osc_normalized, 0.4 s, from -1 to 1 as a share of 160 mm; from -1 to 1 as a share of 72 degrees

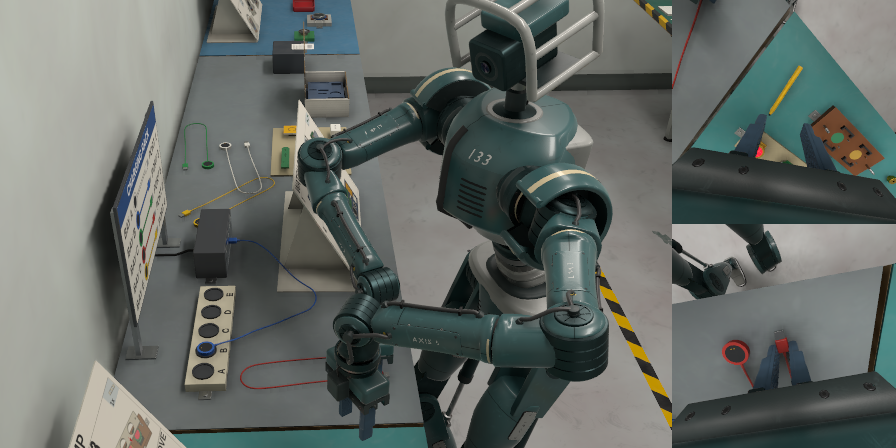R 326 120 862, 0 0 -100, 20 98 0, 15. L 435 323 980, 0 0 -100, -25 97 -1, 48. Base. Camera 733 1161 1951, -25 -79 -56, -95 30 0

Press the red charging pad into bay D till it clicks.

[-0.001, 0.001, 0.066, 0.000, 0.000, 0.000, 0.99, 0.000, 0.000, 0.000, 0.000, 0.000, 0.000, 0.12, 0.000, 0.000, 0.000]
